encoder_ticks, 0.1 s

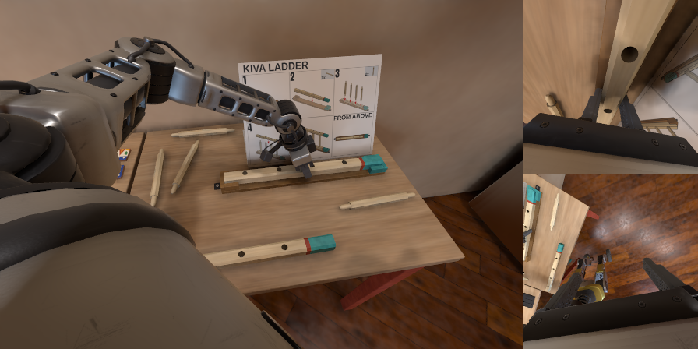R joints -11 138 38 89 -41 106 -153, 358 -298 526, 0 0 -100, 0 -100 0, 110. L joints 76 48 -106 85 -97 41 -2, 522 232 35, 28 -24 -93, 66 75 1, 32. Torso joints 465. Base. Head 40 50. Camera 99 50 534, 49 41 -77, 64 -77 0
1922,3617,2484,3056,1578,3253,313,110,2914,2597,839,3016,940,2515,2027,32,465,0,0,2048,2502,2616

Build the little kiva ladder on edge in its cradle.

1922,3617,2483,3057,1577,3253,313,110,2910,2598,840,3014,941,2510,2024,0,465,0,0,2048,2501,2615
